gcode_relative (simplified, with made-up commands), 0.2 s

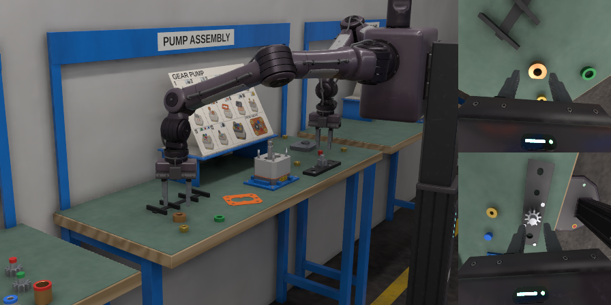R 320 -149 944, 0 1 -100, -100 -9 0, 31. L 514 534 907, 0 1 -100, -88 -48 0, 52. Base. Camera -321 1775 1444, 46 -85 -26, -88 -48 1

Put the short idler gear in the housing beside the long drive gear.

T1 G91 G1 X0.2 Y-0.8 Z-0.2
T2 G91 G1 X0.2 Y-0.8 Z0.3 A0.2 B0.0 C0.0 S51.7
M100 (base) 1.1 -13.0 1.3
